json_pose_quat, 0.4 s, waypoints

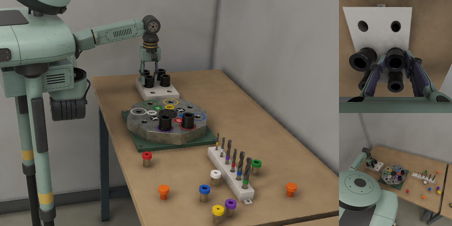R 671 300 76, 0 0 -100, -98 19 0, 43. Base. Camera -100 -1281 787, 44 78 -44, 88 -46 5
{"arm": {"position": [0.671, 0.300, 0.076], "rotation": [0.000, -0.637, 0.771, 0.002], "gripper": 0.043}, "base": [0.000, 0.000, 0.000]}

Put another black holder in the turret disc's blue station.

{"arm": {"position": [0.671, 0.300, 0.102], "rotation": [-0.001, -0.637, 0.771, 0.002], "gripper": 0.034}}
